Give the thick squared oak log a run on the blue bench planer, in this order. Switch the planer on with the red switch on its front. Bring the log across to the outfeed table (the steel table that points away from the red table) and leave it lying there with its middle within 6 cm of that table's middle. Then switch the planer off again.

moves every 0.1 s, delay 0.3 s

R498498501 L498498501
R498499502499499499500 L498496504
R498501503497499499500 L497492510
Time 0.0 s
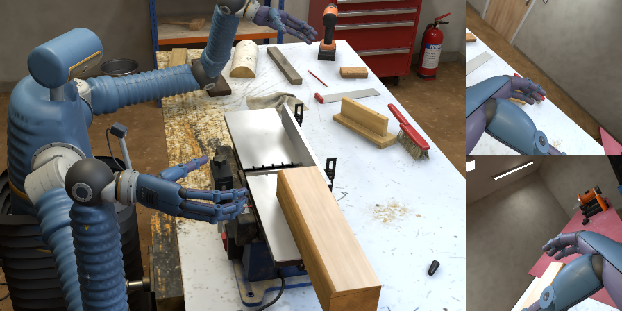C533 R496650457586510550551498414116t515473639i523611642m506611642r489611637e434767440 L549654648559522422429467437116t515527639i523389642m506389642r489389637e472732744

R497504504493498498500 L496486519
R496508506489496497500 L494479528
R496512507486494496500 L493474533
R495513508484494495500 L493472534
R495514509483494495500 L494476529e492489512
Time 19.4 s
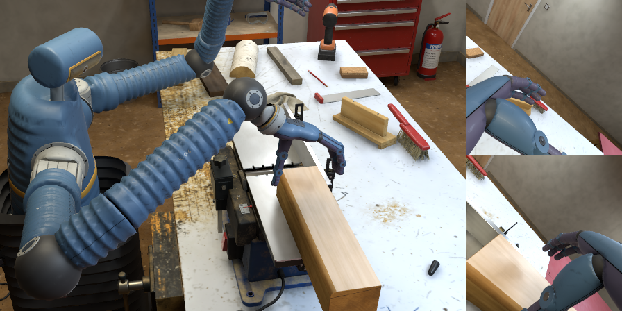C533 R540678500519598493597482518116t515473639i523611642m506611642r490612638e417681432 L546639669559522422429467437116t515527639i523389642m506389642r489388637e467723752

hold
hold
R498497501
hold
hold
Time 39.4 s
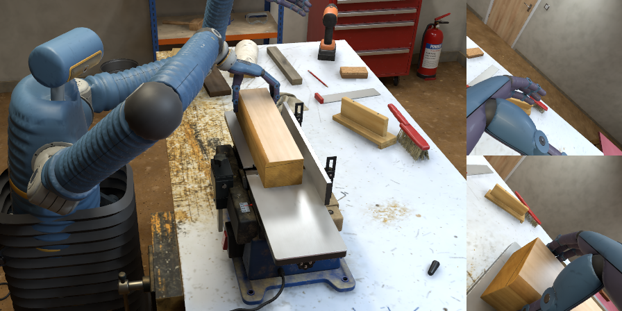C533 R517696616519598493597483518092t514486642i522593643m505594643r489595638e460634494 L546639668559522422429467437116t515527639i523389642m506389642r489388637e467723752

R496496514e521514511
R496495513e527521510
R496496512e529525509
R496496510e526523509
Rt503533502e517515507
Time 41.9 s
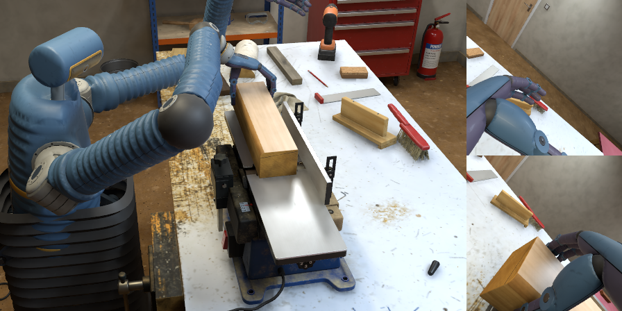C533 R515695626519598492597483518092t516487642i523593643m506594643r490596638e475645501 L546639669559522422429467437116t515527639i523389642m506389642r489388637e467723752

hold
hold
hold
Rt498532501
hold
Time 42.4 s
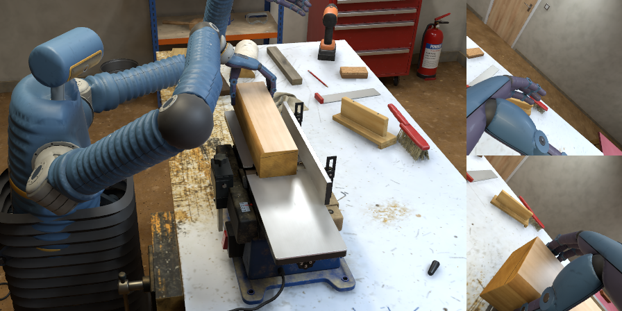C533 R515695626519598492597483518092t516487642i523593643m506594643r490596638e475645501 L546639669559522422429467437116t515527639i523389642m506389642r489388637e467723752

hold
R499500498t499516502i499485500m500491499r500497500
R499501498t501500500i500500501m500499500r500499500
R499501497500501500500t500499500i500501500m500501500r500501500
hold
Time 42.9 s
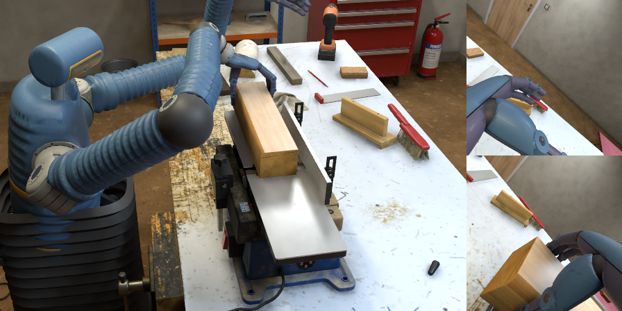C533 R515696626519598493597483518092t516487642i523593643m506594643r490596638e475645501 L546639669559522422429467437116t515527639i523389642m506389642r489388637e467723752

Rt500500501i500500499r500501500
Rt500502501i500501500m500501500r500501500
Rt500497499i500505500m500505500r500506500
Rt500493498i500513500m500513499r500511499
Rt500490496i500515499m500516498r500514499
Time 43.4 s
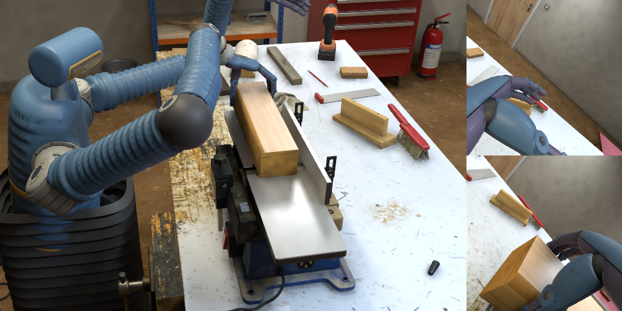C533 R515696625519598492597483517099t516482642i523596643m506596643r490598638e475645501 L546639669559522422429467437116t515527639i523389642m506389642r489388637e467723752

Rt499492497i500510499m500510499r500509499
Rt499497499
Rm500499500
Ri500499500
R498493498
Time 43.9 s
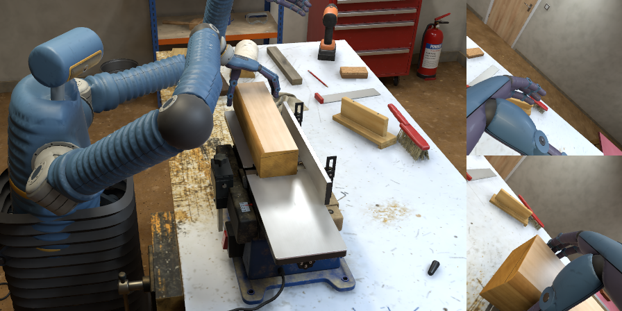C533 R515696625519598492597483517116t516473638i523612642m506612642r490612637e475645501 L546639669559522422429467437116t515527639i523389642m506389642r489388637e467723752

R498486496
R496474491e494498493
R494463485500499500500e490497487
R489460475500496499500e485500475
R484462465500493498500e481506464
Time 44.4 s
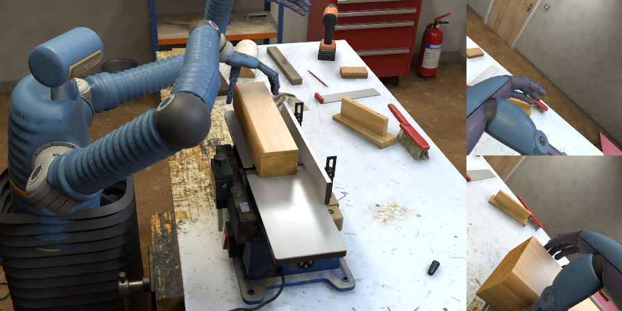C533 R515693624519598492597483517116t515473639i523611642m506611642r490612637e474644500 L546639669559522422429467437116t515527639i523389642m506389642r489388637e467723752

R479474457499488498500e479517452
R475486452499485498500e478526445
R473493450499484497500e476533442
R473495450499483497500e474538443
R473497450498482498500e472543445
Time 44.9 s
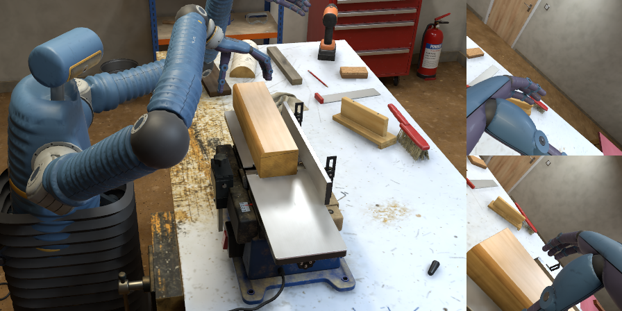C533 R508676610522597494594481527116t515473639i523611642m506611642r490612637e464646484 L546639669559522422429467437116t515527639i523389642m506389642r489388637e467723752

R475498450498482498500e470546448
R478499449498483497500e467548451
R480500448498482497500e465551455
R482502448497482496500e464553459
R485504448497482496500e463554464
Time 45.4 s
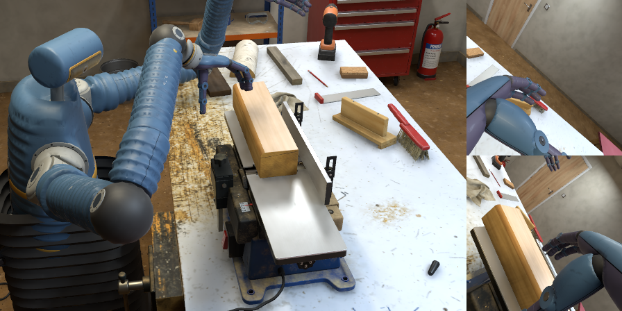C533 R494675581529596500577476559116t515473639i523611642m506611642r490612637e448667453 L546639669559522422429467437116t515527639i523389642m506389642r489388637e467723752

R487506449496482496500
R489506449496482496500
R491507449496482496500
R493509450496482495500
R495514452496482495500
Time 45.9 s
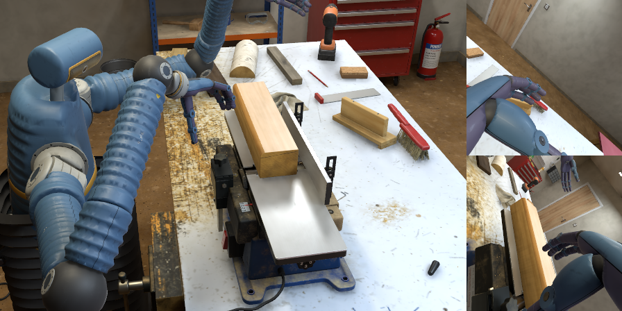C533 R487677555535593506554475580116t515473639i523611642m506611642r490612637e427695432 L546639668559522422429467437116t515527639i523389642m506389642r489388637e467723752

R496520453495483495500
R497528456495483495500
R498534460495483494500e463537494
R499540465495484494500e463532497
R499544470496486495500
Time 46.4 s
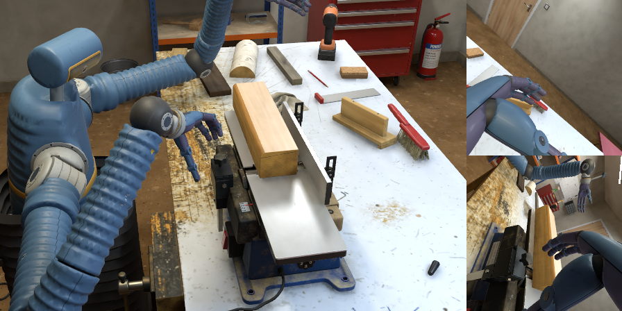C533 R484686526542590512518478596116t515473639i523611642m506611642r490612637e406718423 L546639668559522422429467437116t515527639i523389642m506389642r489388637e467723752

R500547475496487496500
R502548478496488496500
R502549482496489495500e473521503
R502550485496489495500e474518503
R501548488496491496500e479516504
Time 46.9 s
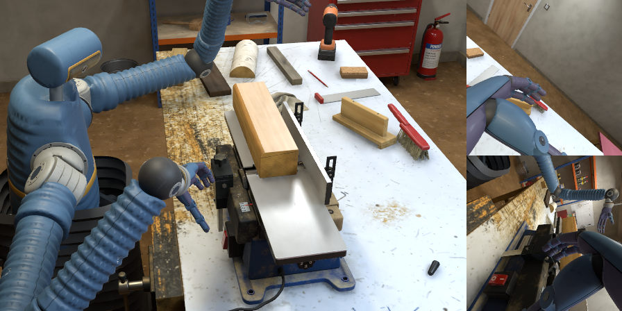C533 R484710509546587519489485598116t515473639i523611642m506611642r490612637e387737422 L546639669559522422429467437116t515527639i523389642m506389642r489388637e467724753

R502544490497492497500e481513503
R501533493498494498500
R500521496498497499500
R500509499499499499500
hold
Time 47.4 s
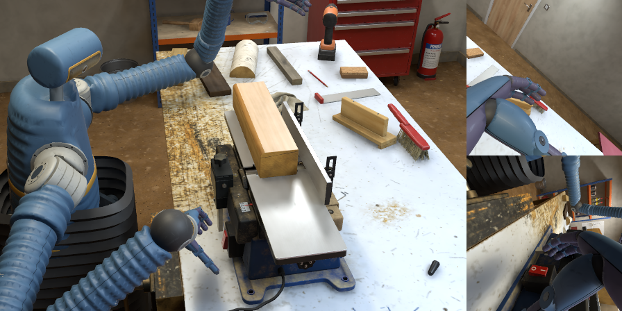C533 R486736501549584523471491595116t515473639i523611642m506611642r490612637e374748423 L546639669559522422429467437116t515527639i523389642m506389642r489388637e467723752

hold
hold
hold
hold
R499498500
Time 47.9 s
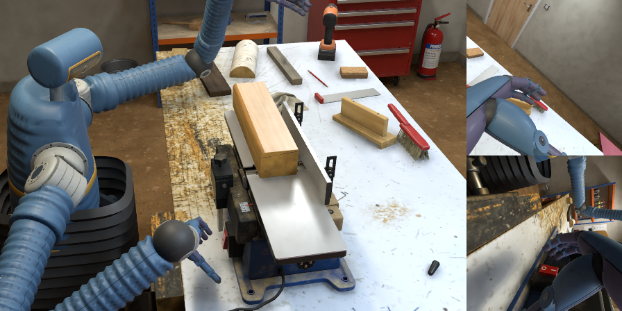C533 R486741501550584523469493595116t515473639i523611642m506611642r490612637e371749424 L546639669559522422429467437116t515527639i523389642m506389642r489388637e467724752

R500498500
hold
hold
hold
hold
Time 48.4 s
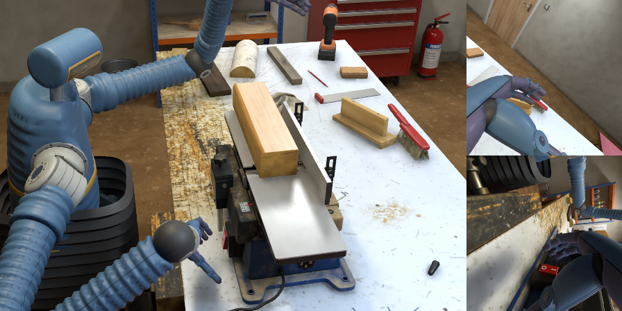C533 R487741500550584523469493595116t515473639i523611642m506611642r490612637e371749424 L546639669559522422429467437116t515527639i523389642m506389642r489388637e467724752

hold
hold
hold
hold
hold
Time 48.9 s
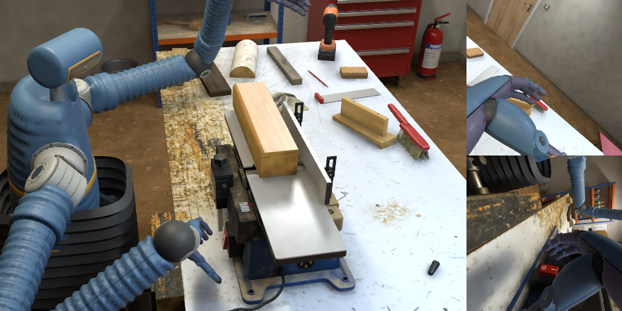C533 R487741500550584523469493595116t515473639i523611642m506611642r490612637e371749424 L546639669559522422429467437116t515527639i523389642m506389642r489388637e467724752

R500503501
R501509501
R504517501
R506521502e497498500
R507517502
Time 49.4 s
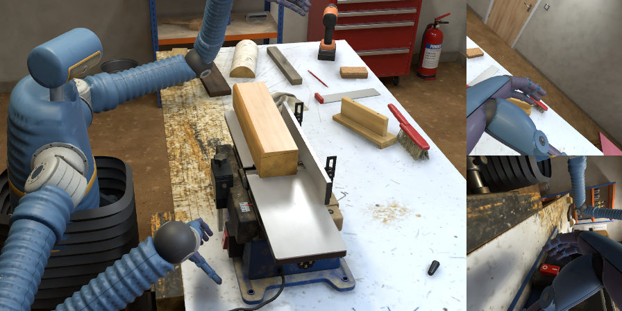C533 R487742500550584523469493595116t515473639i523611642m506611642r490612637e371750424 L546639669559522422429467437116t515527639i523389642m506389642r489388637e467724752

R507510503
R509503503
R510499503
R510498503
R508498502r498499501
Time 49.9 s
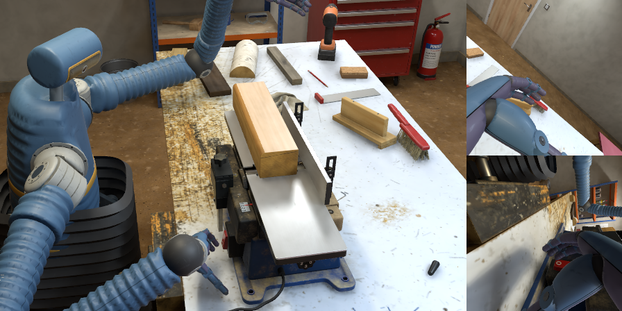C533 R491751501550584523469493595116t515473639i523611642m506611642r490612637e371749424 L546639669559522422429467437116t515527639i523389642m506389642r489388637e467724752

R506498502499500500500
Rr497498501
R501499501500501500500r496498501
R500499501r495498501 L499499501
hold
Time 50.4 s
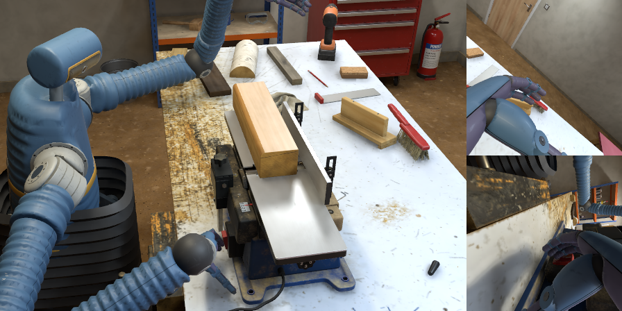C533 R495751502549584523467493594116t515473639i523611642m506611642r493613637e375747423 L546639668559522422429467437116t515527639i523389642m506389642r489388637e467724752

Rr494498501
hold
Rr493497501
hold
R495498500r493497501
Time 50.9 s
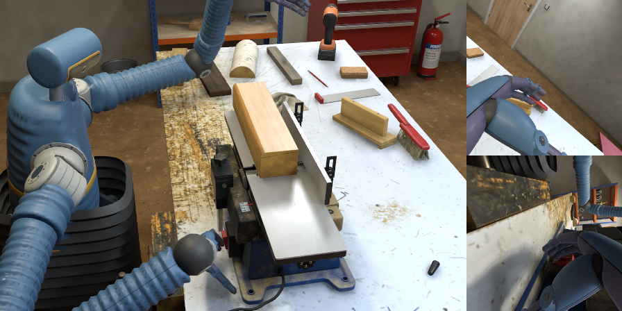C533 R495751502549584524467493594116t515473639i523611642m506611642r492612637e375747423 L546639668559522422429467437116t515527639i523389642m506389642r489388637e467724752

R487497498r492497501
R477492493e480511504
R468485487r500500501e473512505
R469474479r504502500
R475464473r505502499
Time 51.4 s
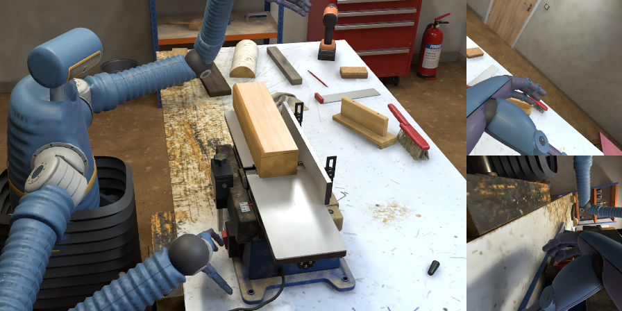C533 R493751501549584523468493594116t515473639i523611642m506611642r486610638e373748424 L546639669559522422429467437116t515527639i523389642m506389642r489388637e467724752

R481460471r504501499
R484462474e502500500
R488470481e503497499 L499499502
R492480488e503497499
R495490494e500497499
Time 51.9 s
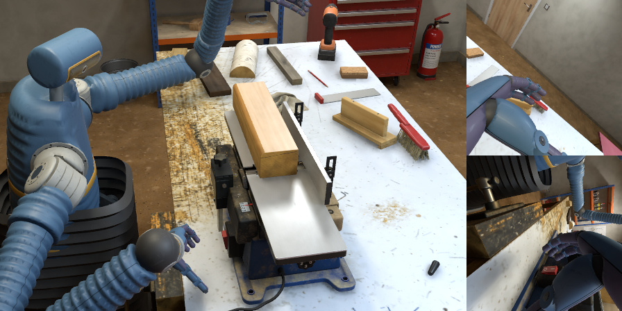C533 R478735488550584523469493595116t515473639i523611642m506611642r489611637e365755426 L546639668559522422429467437116t515527639i523389642m506389642r489388637e467724752

R498495499e500497499 L498498501
hold
hold
hold
hold
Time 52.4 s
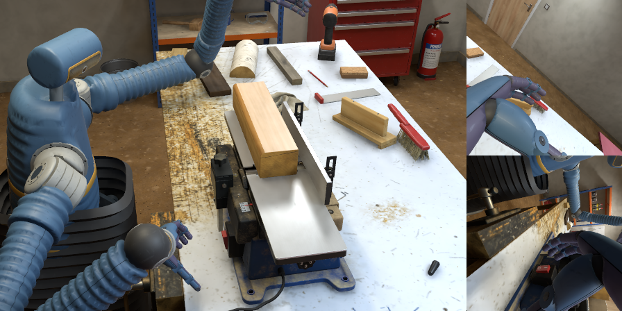C533 R476728483549584523469493595116t515473639i523611642m506611642r490611637e365754426 L546639669559522422429467437116t515527639i523389642m506389642r489388637e467724752

hold
hold
hold
hold
hold
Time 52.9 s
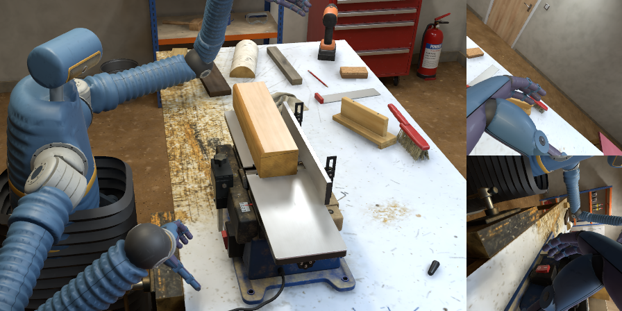C533 R476728483549584523469493595116t515473639i523611642m506611642r490611637e365754426 L546639669559522422429467437116t515527639i523389642m506389642r489388637e467724752

hold
hold
hold
hold
hold
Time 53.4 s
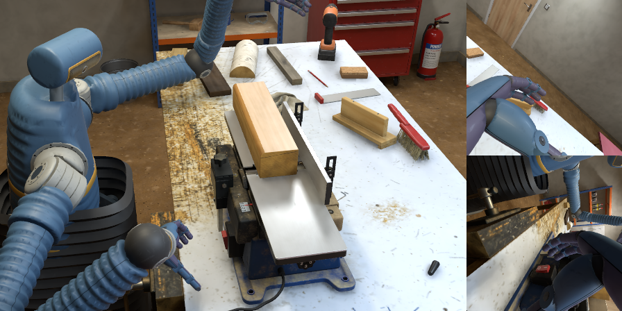C533 R476728483549584523469493595116t515473639i523611642m506611642r490611637e365754426 L546639669559522422429467437116t515527639i523389642m506389642r489388637e467724752

hold
hold
hold
hold
hold
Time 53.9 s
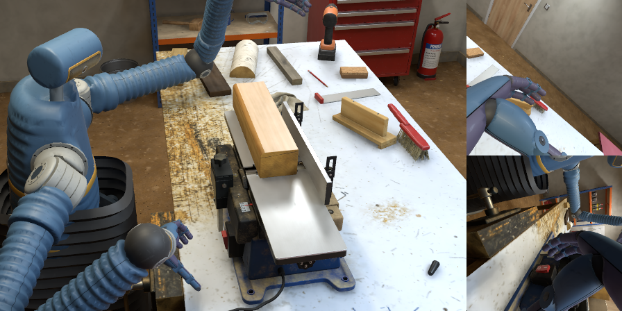C533 R476728483549584523469493595116t515473639i523611642m506611642r490611637e365754426 L546639669559522422429467437116t515527639i523389642m506389642r489388637e467724752

hold
hold
hold
hold
hold
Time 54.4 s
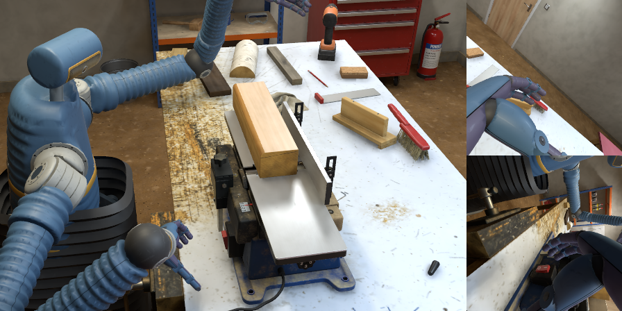C533 R476728483549584523469493595116t515473639i523611642m506611642r490611637e365754426 L546639669559522422429467437116t515527639i523389642m506389642r489388637e467724752

done
